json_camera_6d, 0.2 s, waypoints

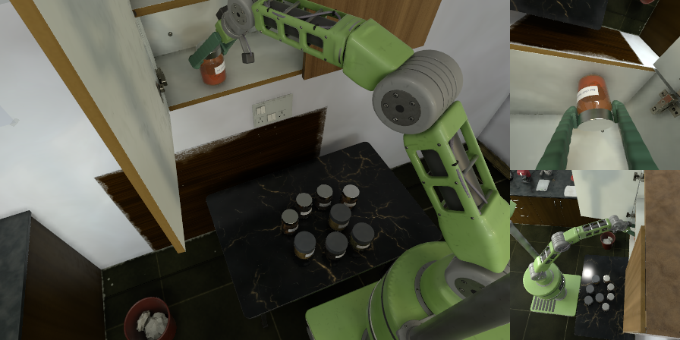R -139 -353 974, -41 -1 91, -77 54 -34, 81. Camera 2066, -6 -59 -80
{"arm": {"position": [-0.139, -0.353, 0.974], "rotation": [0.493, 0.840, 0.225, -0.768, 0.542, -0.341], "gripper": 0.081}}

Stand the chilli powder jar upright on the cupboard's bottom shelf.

{"arm": {"position": [-0.139, -0.353, 0.974], "rotation": [0.496, 0.841, 0.217, -0.768, 0.542, -0.341], "gripper": 0.104}}
